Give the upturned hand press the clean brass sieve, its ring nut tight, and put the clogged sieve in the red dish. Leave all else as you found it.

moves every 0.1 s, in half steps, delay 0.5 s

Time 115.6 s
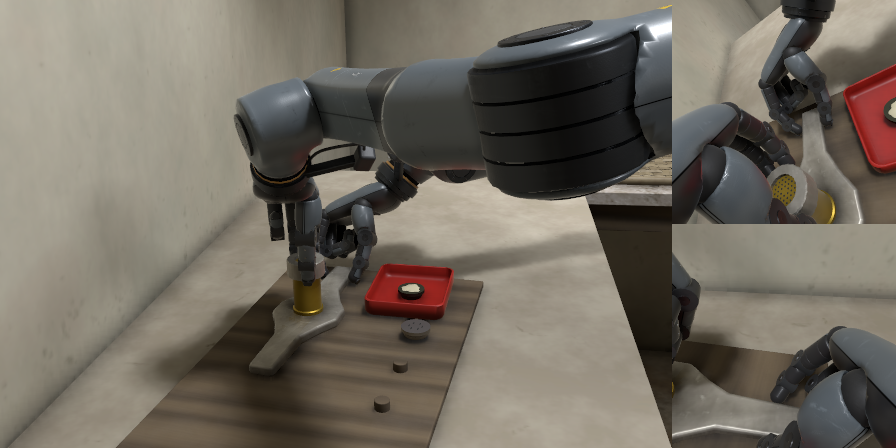C520 R497604481482585450412509547018t517520624i525565624m506545563r486543556e618554501 L487588454500600500503500400042t520485624i526425625m506427624r486457556e532524356

R500484500t499501500i500503500m500500505 L503454486500494500500t499499500
R500464500t500503500i500503500m500499504 L504448471500488500500r500501504
R503446501t500504500i500501500r500500501 L509452443500478500500
R510440505504500499500 L514460418500466500500
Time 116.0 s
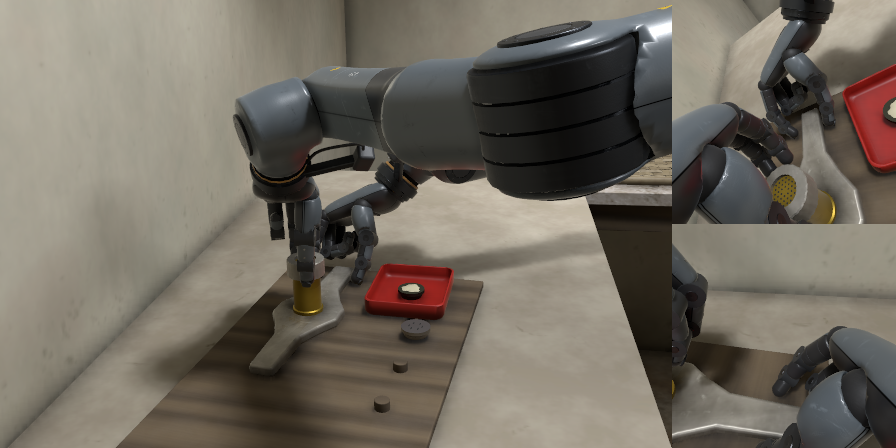C520 R497604481482585450412509547030t517513624i526575625m506544568r487541561e618554501 L487588454500600500503500400060t518493623i527415625m506416624r487458560e532524356

R528432517511500496500m500500501 L516466406500462500500e536450401
R548432531517500494500 L517470415500464500500
R558436542519502493500e538474550 L512478436499472498500
R559442544520502490500 L508486459499482498500
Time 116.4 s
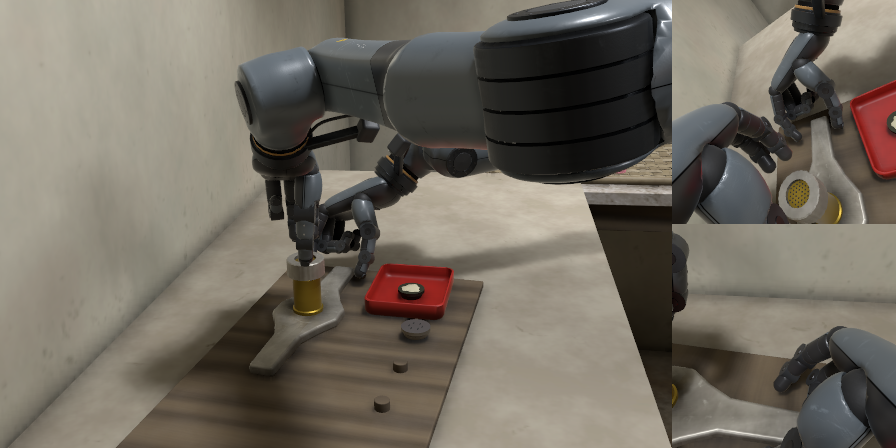C520 R497600481482585450412509547032t516512623i526578625m506544574r487540566e618553503 L487577450500600500509500400062t517493623i527414625m506414624r487460566e533518346

R546456536516500492500 L503494480
R530472523511498494500
R515486511
R504494505502500499500
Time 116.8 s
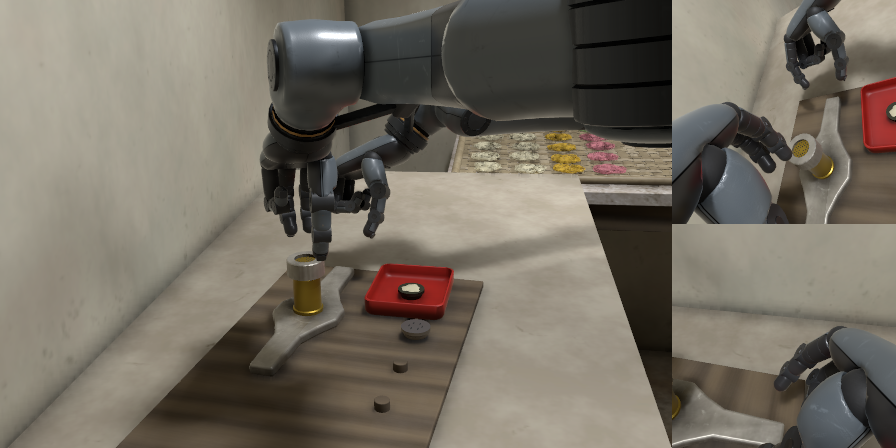C520 R505585487484590459413507549030t517514623i526578625m506544575r487540566e625549512 L491570431499600500536501407062t517493623i527414625m506414624r487460566e541508328

hold
L500500500500498500500
hold
L500500500500500500500
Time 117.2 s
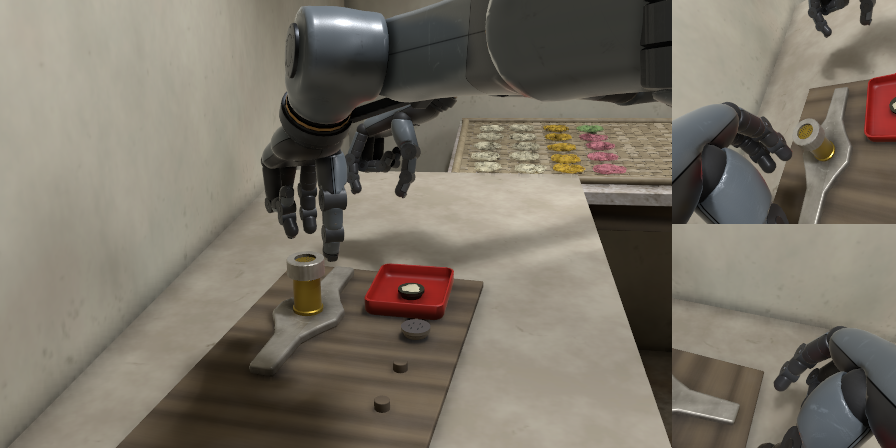C520 R514577494488594469413505550030t517514623i526578625m506544575r487540566e629545517 L491569427500600500541500409062t517493623i527414625m506414624r487460566e542506326

L500500500
hold
hold
hold
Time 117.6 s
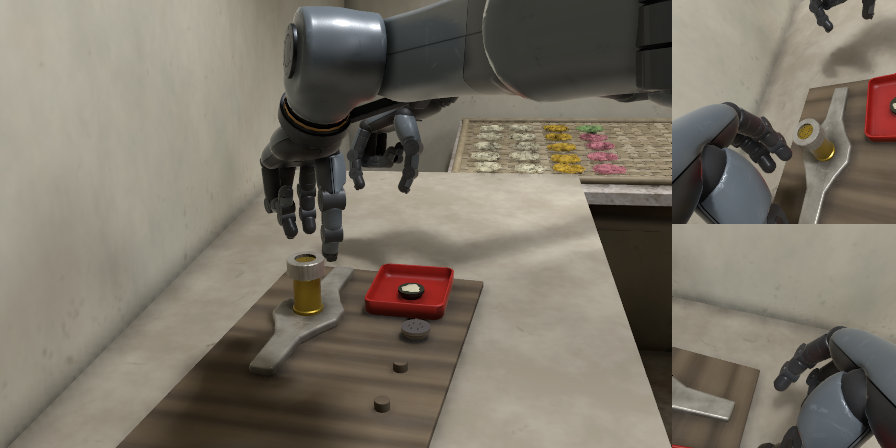C520 R514576494488594469413505550030t517514623i526578625m506544575r487540566e629545517 L491569427500600500542500409062t517493623i527414625m506414624r487460566e542507326

hold
hold
hold
hold
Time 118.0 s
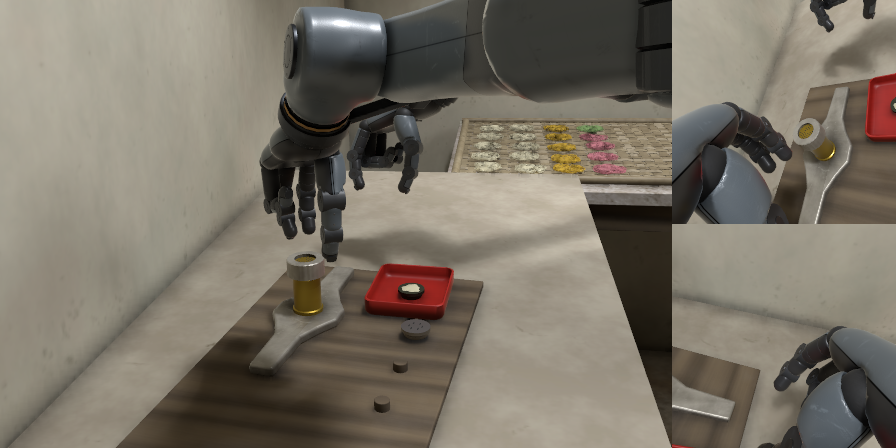C520 R514576494488594469413505550030t517514623i526578625m506544575r487540566e629545517 L491569427500600500541500409062t517493623i527414625m506414624r487460566e542507326

hold
hold
hold
hold
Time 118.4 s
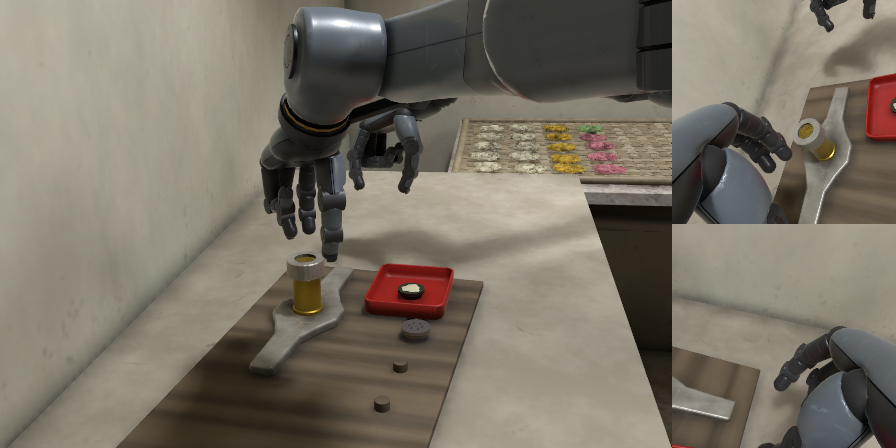C520 R514576494488594469413505550030t517514623i526578625m506544575r487540566e629545517 L491569427500600500541500409062t517493623i527414625m506414624r487460566e542507326

done
